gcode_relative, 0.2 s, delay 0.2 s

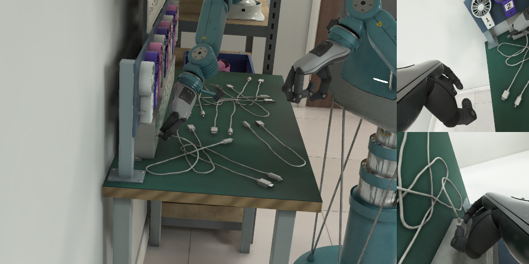R 628 -158 40, 48 -21 -85, 49 87 6, 5, tips 19 33 106, 18 60 107, 6 45 63. L 445 138 211, 0 0 -100, -100 0 0, 13, tips 18 -27 106, 17 -67 107, 6 -43 75. Base. Camera 1181 1010 605, -45 -80 -39, -88 47 6

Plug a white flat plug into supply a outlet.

T1 G91 G1 X2.3 Y-0.1 Z0.4 A0.0 B0.0 C0.0 S0.0
T1 M100 (thumb) -0.8 1.0 -1.0
T1 M100 (index) -0.6 0.0 -1.0
